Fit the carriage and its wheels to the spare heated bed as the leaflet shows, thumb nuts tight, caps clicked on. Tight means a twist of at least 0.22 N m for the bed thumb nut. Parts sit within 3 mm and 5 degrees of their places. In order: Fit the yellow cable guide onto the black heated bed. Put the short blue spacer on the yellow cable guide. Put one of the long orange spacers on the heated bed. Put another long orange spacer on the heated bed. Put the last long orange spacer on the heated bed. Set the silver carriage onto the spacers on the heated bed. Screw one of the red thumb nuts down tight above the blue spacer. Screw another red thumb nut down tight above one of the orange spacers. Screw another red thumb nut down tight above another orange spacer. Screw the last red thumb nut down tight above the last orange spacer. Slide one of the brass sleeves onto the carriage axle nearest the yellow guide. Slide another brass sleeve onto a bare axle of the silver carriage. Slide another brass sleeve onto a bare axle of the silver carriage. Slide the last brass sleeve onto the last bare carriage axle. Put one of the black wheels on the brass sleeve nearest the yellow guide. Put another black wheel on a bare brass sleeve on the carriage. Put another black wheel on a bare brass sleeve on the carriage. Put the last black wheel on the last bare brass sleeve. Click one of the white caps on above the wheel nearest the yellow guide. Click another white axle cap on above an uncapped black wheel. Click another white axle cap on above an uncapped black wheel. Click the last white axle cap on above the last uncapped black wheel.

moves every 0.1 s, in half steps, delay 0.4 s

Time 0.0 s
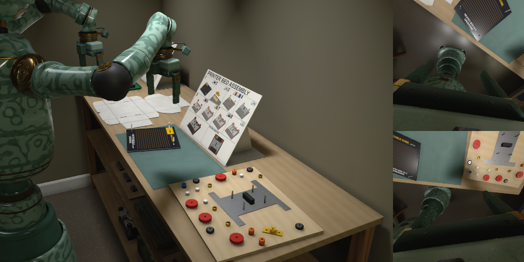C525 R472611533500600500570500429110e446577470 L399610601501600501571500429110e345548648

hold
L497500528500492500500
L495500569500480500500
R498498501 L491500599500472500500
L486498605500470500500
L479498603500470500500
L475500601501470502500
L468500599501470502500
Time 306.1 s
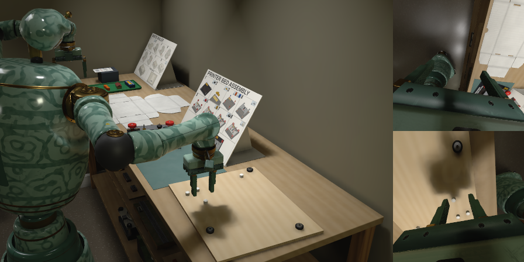C525 R504672485500600501407500463046e446609440 L357631664500600501594499533110e288580644

R505542478
R503526495
R500508500
hold
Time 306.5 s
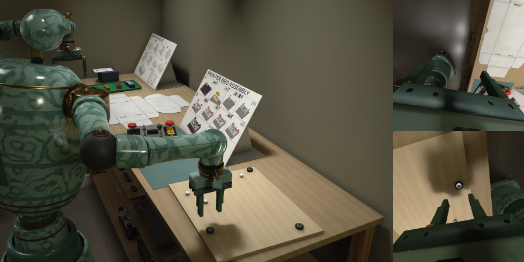C525 R508676465500600500407500463046e442610439 L357631664500600501594499533110e288579644

hold
hold
hold
hold
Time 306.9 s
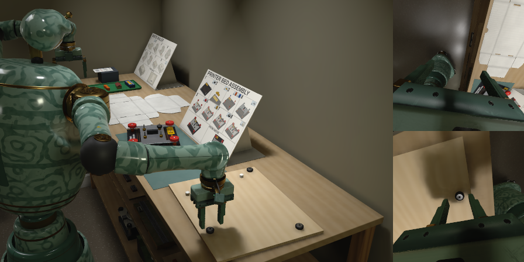C525 R508681464500600500407500463046e442611439 L357631664500600501594499533110e288579644

R499508496500500500490
R498516494
R497520497
R499520498
R500516500
R500510500
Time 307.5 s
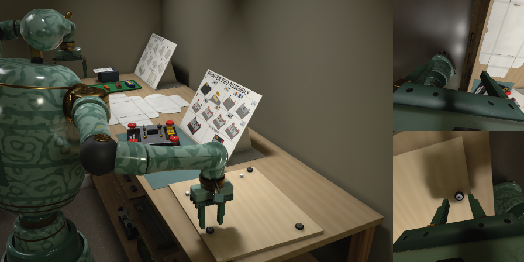C525 R508682463500600500407500463036e442612439 L357631664500600501594499533110e288579644

hold
hold
R500500500502500499464
hold
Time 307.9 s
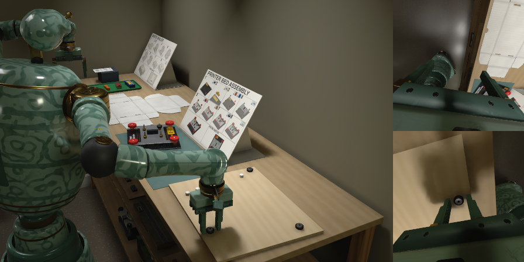C525 R508686463500600500407500463036e442613439 L357631664500600501594499533110e288579644

hold
hold
hold
hold
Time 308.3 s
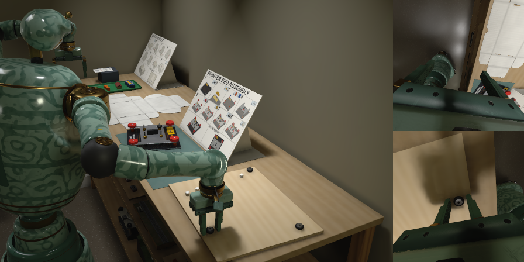C525 R508687463500600500407500463022e442614439 L357631664500600501594499533110e288579644

R499474498e500492500
R498448501e496480498
R496426517e496470498
R491420536498498501500e500466500
R487446565
R483478592
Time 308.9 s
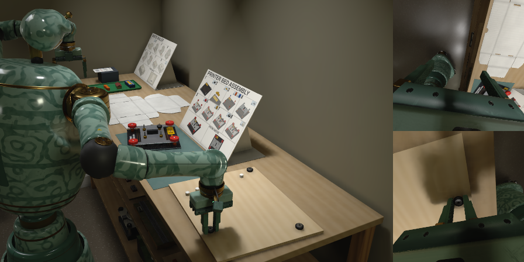C525 R508683463500600500407500463023e441612439 L357631664500600501594499533110e288579644

R480496605
R477498604e540516514
R477498604e551520520
R476500606e557516525
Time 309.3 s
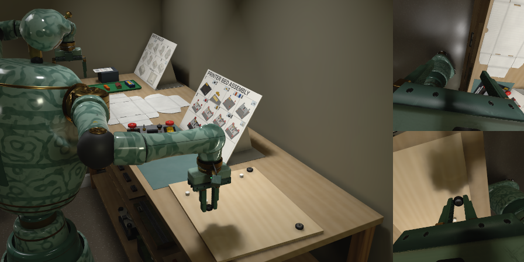C525 R506670474500600499407500462023e444607440 L357631664500600501594499534110e288579644

R474500604e562512532
R473500603503498500500e564512540
R473498603e568510545
R472498604e573506554
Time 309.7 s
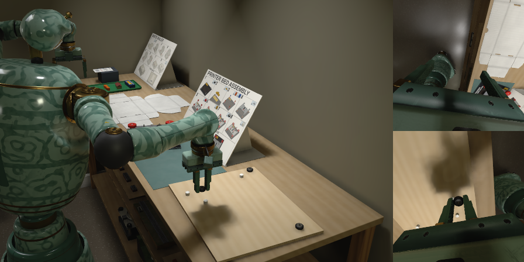C525 R501669497500600499407500462023e455610444 L357631664500600501594499533110e288579644

R470498602e576502567
R470500602500498500500e576504577
R470500602
R469498601
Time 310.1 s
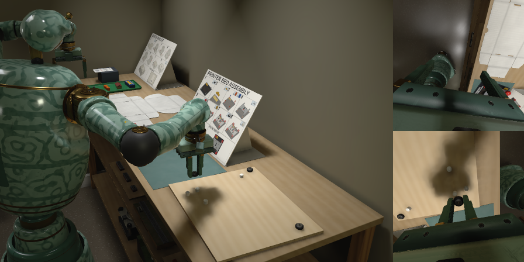C525 R496669519500600500408500461023e470611454 L357631664500600501594499533110e288579644

R466498600
R466500600
R467500602
R465498602
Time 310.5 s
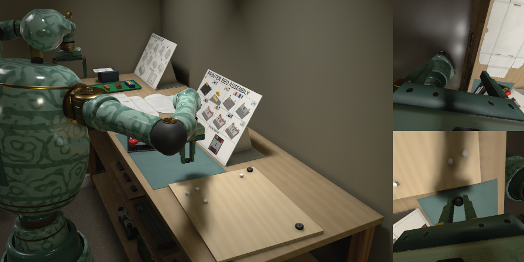C525 R489670542500600499408500461023e486611472 L357631664500600501594500533110e288579644

R463498600
R463500600501498502500
R463500600
R462500601e499494609
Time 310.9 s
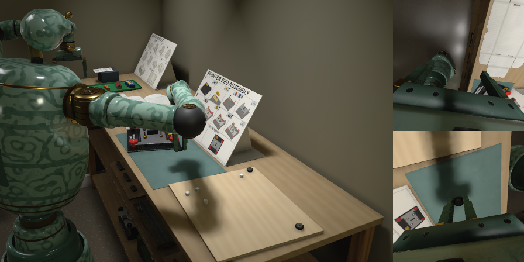C525 R482670564500600499408500461023e495610496 L357631664500600501594500533110e288579644

R461498600
R461498600
R461500594
R463504585
